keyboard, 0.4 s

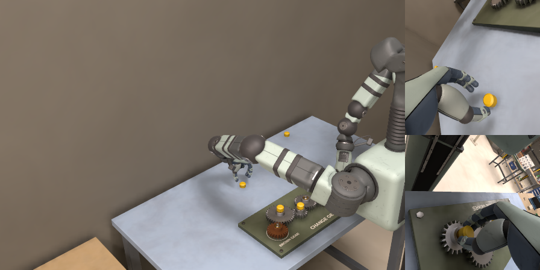R 451 1142 1498, 4 100 4, -35 5 -94, 16, tips 13 23 104, 20 50 106, 5 53 105, -9 36 47. L 81 1162 1587, 0 100 0, -84 0 -55, 39, tips 12 -14 104, 20 -65 106, 6 -65 105, -8 -34 55. Base. Camera 1209, -3 52 85, 100 6 0

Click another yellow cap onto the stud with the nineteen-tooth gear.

R> f9 x16 thumb 3 9 -6 index -1 -5 -3 middle -1 -5 -2 ring 0 1 0 L> x1
